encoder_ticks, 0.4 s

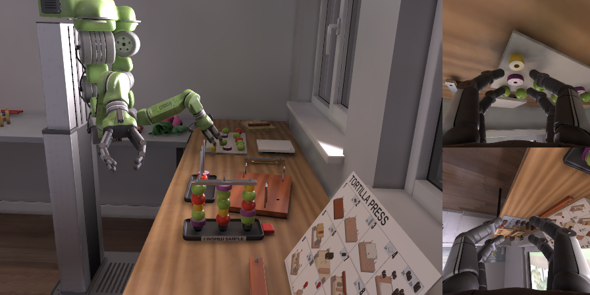R joints 63 -24 52 108 140 112 57, 273 -609 247, 26 -64 -72, 93 38 0, 44, tips 18 -30 147, 18 30 147, -18 30 146, -18 -30 147. L joints 5 -9 3 120 139 100 75, 486 276 64, 49 21 -85, -39 92 1, 41, tips 19 29 146, 18 -28 146, -18 -28 146, -18 27 146. Torso joints 737. Base. Camera 537 -1549 585, -1 96 -29, 100 2 2
2765,1770,2638,3275,3642,3319,2696,44,18,-30,147,18,30,147,-18,30,146,-18,-30,147,2107,1940,2087,3413,3633,3190,2901,41,19,29,146,18,-28,146,-18,-28,146,-18,27,146,737,0,0,2048

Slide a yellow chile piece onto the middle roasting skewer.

2765,1770,2638,3275,3642,3319,2696,44,18,-30,147,18,30,147,-18,30,146,-18,-30,147,2109,1943,2065,3383,3662,3122,2938,39,19,28,147,18,-28,147,-18,-28,147,-18,28,147,737,0,0,2048
